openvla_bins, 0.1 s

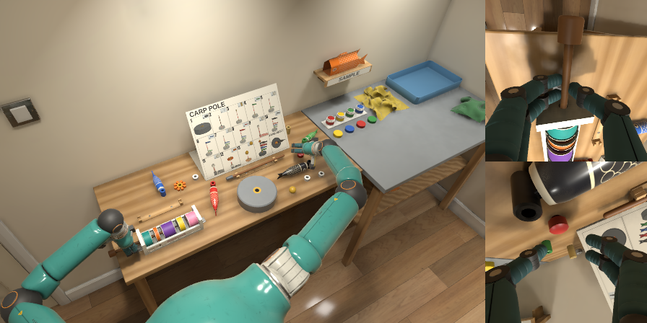R 260 -54 1545, -25 -3 97, -97 -7 -25, 50, tips 0 -34 145, 12 33 147, -12 33 147. L -390 290 1241, -2 50 87, -47 -77 43, 5, tips 0 10 145, 12 -12 146, -12 -12 147. Base. Camera 1151, 0 -68 -73

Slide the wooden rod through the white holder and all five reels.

128 128 128 128 128 128 101 128 128 128 128 128 128 128 128 128 127 129 127 128 128 128 18 128 129 128 128 127 128 128 127 128 128 128 128
